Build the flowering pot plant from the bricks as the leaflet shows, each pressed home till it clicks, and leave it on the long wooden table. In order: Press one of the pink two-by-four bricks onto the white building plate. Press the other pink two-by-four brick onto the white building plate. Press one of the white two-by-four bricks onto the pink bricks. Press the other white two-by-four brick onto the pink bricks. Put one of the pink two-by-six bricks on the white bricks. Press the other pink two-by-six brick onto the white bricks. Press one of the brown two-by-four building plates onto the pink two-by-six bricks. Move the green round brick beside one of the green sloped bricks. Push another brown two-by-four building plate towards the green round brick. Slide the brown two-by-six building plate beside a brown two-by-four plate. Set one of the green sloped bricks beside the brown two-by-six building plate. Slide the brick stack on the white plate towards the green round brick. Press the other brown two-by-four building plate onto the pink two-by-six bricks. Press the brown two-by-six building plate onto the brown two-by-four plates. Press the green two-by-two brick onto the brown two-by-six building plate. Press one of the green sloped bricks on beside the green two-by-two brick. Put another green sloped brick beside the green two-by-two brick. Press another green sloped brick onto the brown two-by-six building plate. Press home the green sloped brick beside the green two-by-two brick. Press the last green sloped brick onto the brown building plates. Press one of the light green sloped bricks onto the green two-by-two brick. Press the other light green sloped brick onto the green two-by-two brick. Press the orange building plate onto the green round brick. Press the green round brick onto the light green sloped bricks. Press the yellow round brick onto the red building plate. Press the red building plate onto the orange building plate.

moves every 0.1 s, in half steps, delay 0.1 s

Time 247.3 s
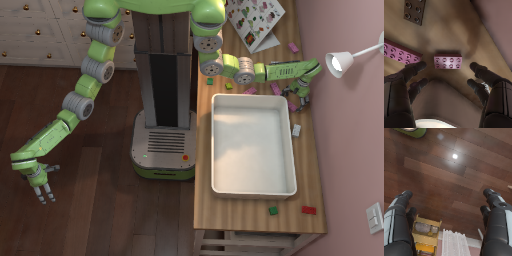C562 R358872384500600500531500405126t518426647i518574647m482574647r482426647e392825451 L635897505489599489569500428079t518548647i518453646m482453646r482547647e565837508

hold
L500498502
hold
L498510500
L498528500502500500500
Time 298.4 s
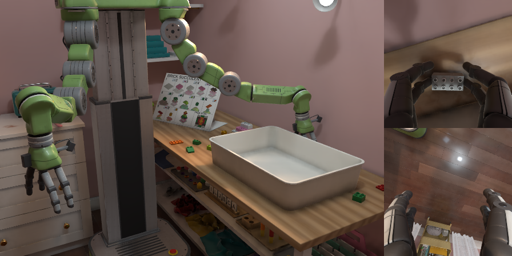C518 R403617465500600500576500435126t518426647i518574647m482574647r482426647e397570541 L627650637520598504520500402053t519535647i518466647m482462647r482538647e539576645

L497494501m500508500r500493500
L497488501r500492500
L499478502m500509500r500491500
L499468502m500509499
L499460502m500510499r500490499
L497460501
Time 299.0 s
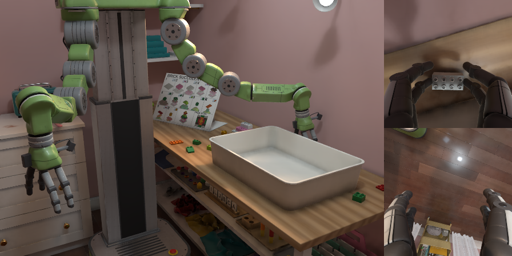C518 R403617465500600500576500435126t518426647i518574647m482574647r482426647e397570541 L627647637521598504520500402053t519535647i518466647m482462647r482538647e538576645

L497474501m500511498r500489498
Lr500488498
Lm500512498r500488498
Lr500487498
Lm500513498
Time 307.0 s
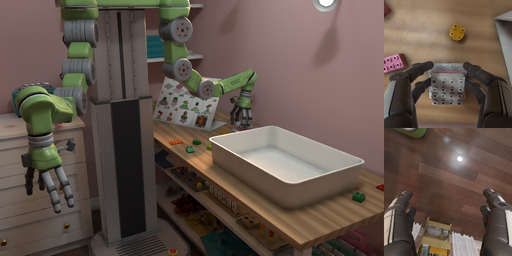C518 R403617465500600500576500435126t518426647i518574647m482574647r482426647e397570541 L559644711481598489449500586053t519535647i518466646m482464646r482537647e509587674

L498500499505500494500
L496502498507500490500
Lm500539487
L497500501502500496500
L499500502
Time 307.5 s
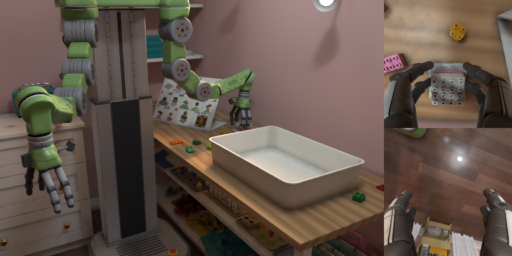C518 R402617465500600500576500435126t518426647i518574647m482574647r482426647e397570541 L559644711486599492449500586053t519535647i518466646m482464646r482537647e506589671

hold
hold
hold
L497496501
L497494501
hold
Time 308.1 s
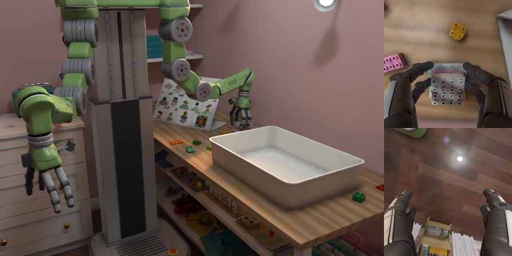C518 R403617465500600500576500435126t518426647i518574647m482574647r482426647e397570541 L559644711487599493449500586053t519535647i518466646m482464646r482537647e505589671

L499500502
L499504502
L499506502
L500506500
L500508500
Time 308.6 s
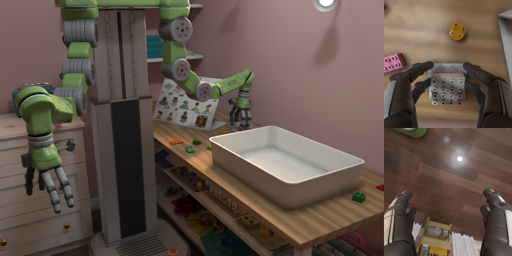C518 R403617465500600500576500435126t518426647i518574647m482574647r482426647e397570541 L559645711487599492449500586053t519535647i518466646m482464646r482537647e505589671

L499512502
L497514501
L497520501
L497524501r500461487
L497524501
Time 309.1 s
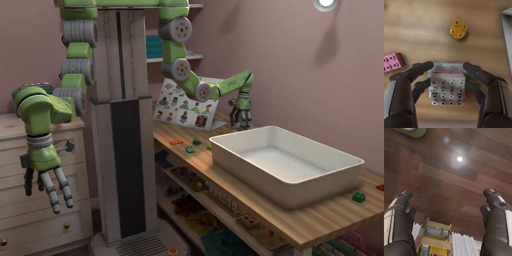C518 R402617465500600500576500435126t518426647i518574647m482574647r482426647e397570541 L559646711488599493449500586053t519535647i518466646m482463646r482536646e505590671

L497522501
L497516501
L497508501
L497502501
L497496501
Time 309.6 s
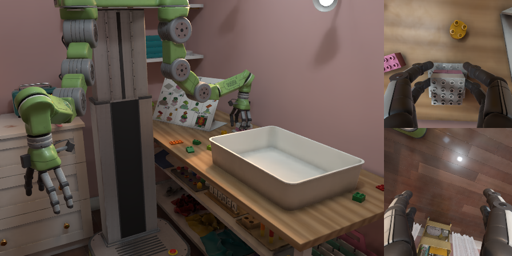C518 R402617465500600500576500435126t518426647i518574647m482574647r482426647e397570541 L559646711488599493449500586053t519535647i518466646m482463646r482536646e505590671

L497496501
hold
hold
hold
hold
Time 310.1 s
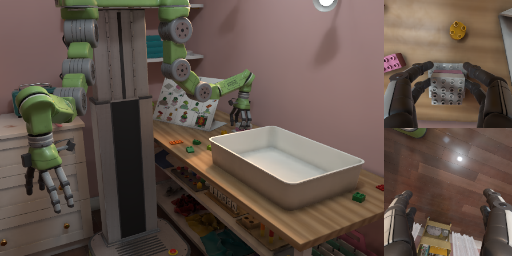C518 R403617465500600500576500435126t518426647i518574647m482574647r482426647e397570541 L559645711487599493449500586053t519535647i518466646m482463646r482536646e505590671

hold
Lt500506500i500494500m500534490r500467490
Lt500510500i500490500m500530492r500471492
L497498501m500528493r500473493
Lm500527494r500474494
Lm500525494r500475494
Lm500524495r500477495
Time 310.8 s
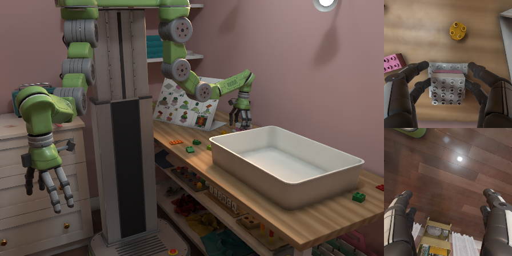C518 R402617465500600500576500435126t518426647i518574647m482574647r482426647e397570541 L559645711487599492449500586072t519544647i518456647m482463646r482537646e505590671

Lm500523495r500478495
Lm500521495r500479495
Lm500520496r500481496
Lm500519496r500482496
Lm500517496r500483497
Lm500516497r500485497
Lm500514497r500486498
Lm500513498r500487498
Lm500512498r500489498
Lm500510498r500490498
Lm500509499r500491499
Lm500507499r500492499
Lm500506499r500494499
Lm500505499r500495499
Lm500504500r500496500
Lm500503500r500497500
Lm500501500r500498500
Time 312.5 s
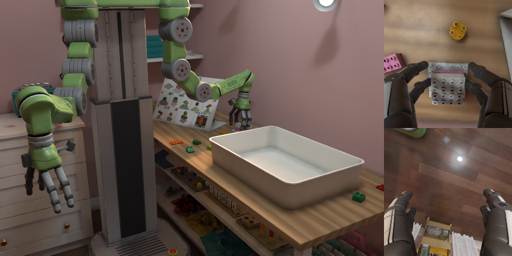C518 R403617465500600500576500435126t518426647i518574647m482574647r482426647e397570541 L559645711487599492449500586073t519544647i518456646m482462646r482538646e505590671

Lm500501500r500499500
Lm500499500r500501500
Lm500498500
Lm500497500r500502500
Lm500496500r500504500
Lm500496500r500504500
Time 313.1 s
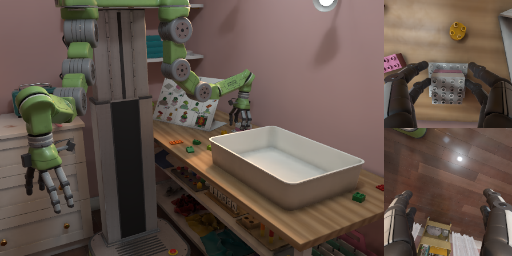C518 R402617465500600500576500435126t518426647i518574647m482574647r482426647e397570541 L559645711487599493449500586073t519544647i518456646m482460646r482540646e505590671

Lr500504500
L500498500r500502500
hold
hold
hold
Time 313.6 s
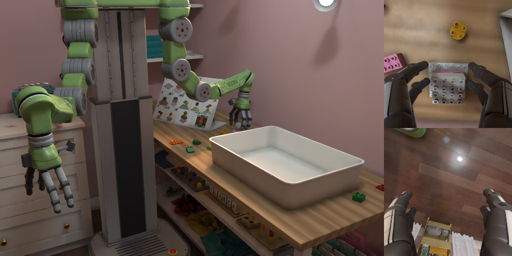C518 R402617465500600500576500435126t518426647i518574647m482574647r482426647e397570541 L559645711487599493449500586073t519544647i518456646m482456646r482544646e505589671

L499498502
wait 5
L497492501
L497482501
L499474502
L499472502
L498478499499500497500t500494500i500506500m500506500r500494500
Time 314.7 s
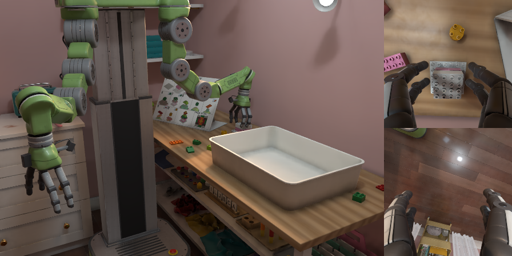C518 R402617465500600500576500435126t518426647i518574647m482574647r482426647e397570541 L559641711487599493449500586073t519544647i518456646m482456646r482544646e505588671

L498488499502500496500t500489500i500511500m500511500r500489500
L497496501503500495500t500488500i500512500m500512500r500488500
L497500501503500495500t500488500i500512500m500512500r500488500
L497500501503500495500t500488500i500512500m500512500r500488500
L497500501504500495500t500497499i500504499m500504499r500496499
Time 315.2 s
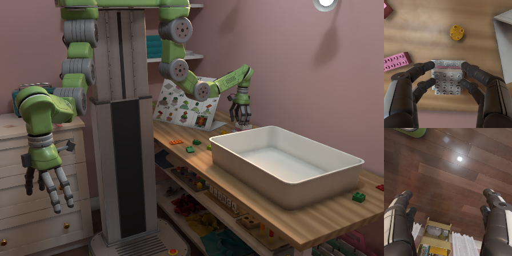C518 R402617465500600500576500435126t518426647i518574647m482574647r482426647e397570541 L559639711491599494449500586044t519529647i518470647m482470647r482530647e503589670

L498500499503500495500t500489497i500517496m500517496r500483496
L498500499503500495500t500497500i500504500m500503500r500497500
L497498501503500493500t500494499i500508498m500507498r500492498
L497498501503500493500t500486495i500519493m500519493r500481493
L497500501504500495500t500499500i500502500m500501500r500499500
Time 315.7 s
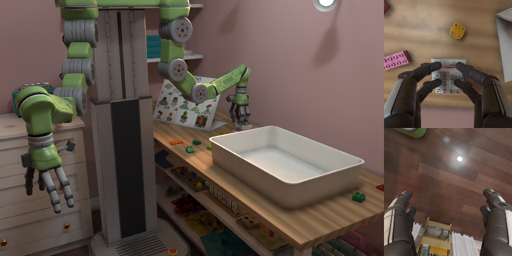C518 R402617465500600500576500435126t518426647i518574647m482574647r482426647e397570541 L559639711497600498449500586021t519519645i518482644m482482644r482518644e500590668

L498502499504500495500t500506502i500492503m500493503r500508503
Lm500487505r500513505
L499498502501500498500t500504502
Lt500501501i500497501
hold
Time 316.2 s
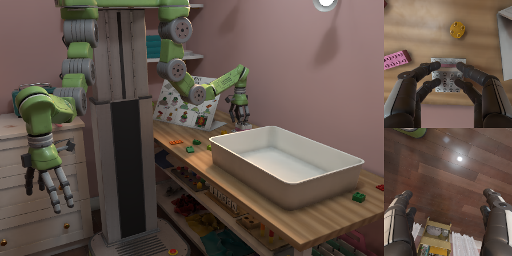C518 R402617465500600500576500435126t518426647i518574647m482574647r482426647e397570541 L559639711500600500449500586027t519522646i518479646m482479646r482521646e498592666

hold
L499510502
L497518501499500497500
L497520501
L497520503
L497526503
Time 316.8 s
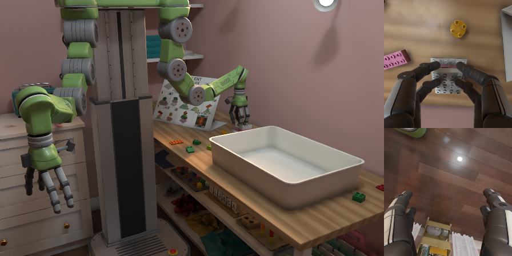C518 R402617465500600500576500435126t518426647i518574647m482574647r482426647e397570541 L559640711502600500449501586028t519522647i518478647m482479645r482521646e498593666

L497532503m500498502
L497536503m500498503r500503501
L497538503r500505502
L496538505
L496536505m500497505r500507503
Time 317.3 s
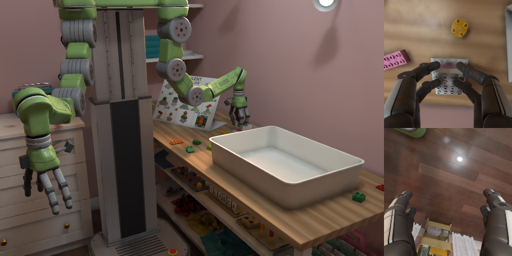C518 R401617465501600500576500435126t518426647i518574647m482574647r482426647e397570541 L559642710504600501450502586028t519522647i518478647m482479644r482518645e497593666

L496526505m500496506
L496516505m500495506r500508503
L496506505m500494506
L496500505r500507502
L497494503m500494504r500507502
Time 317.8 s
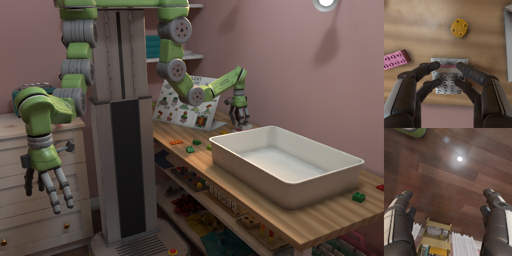C518 R402617465500600500576500435126t518426647i518574647m482574647r482426647e398570541 L559641710503600500450502586028t519522647i518478647m482480646r482521647e497593666

L497488501m500494503
Lm500496501r500505501
Lm500501498r500498499
Lm500504497r500495498
L499498502m500503497
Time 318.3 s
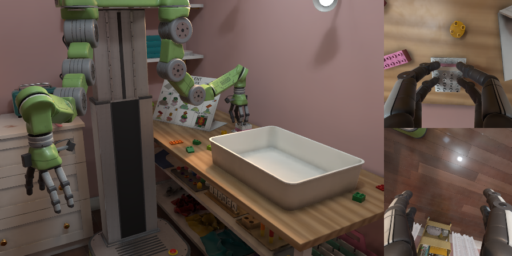C518 R403617465500600500576500435126t518426647i518574647m482574647r482426647e397570541 L559639711501600500449501586028t519522647i518478647m482474650r482527648e498592666

L498500504m500502498
L489502506499500502500
L481506507501500503500
L484508506
L492508503
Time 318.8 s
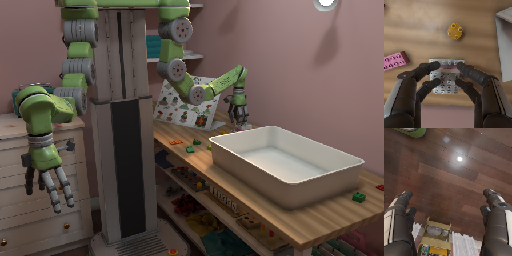C518 R403617465500600500576500435126t518426647i518574647m482574647r482426647e397570541 L557639711500600500449500586028t519522647i518478647m482478647r482522647e497592666

L497506501
L500506500
L499510502
L499516502
L499524502
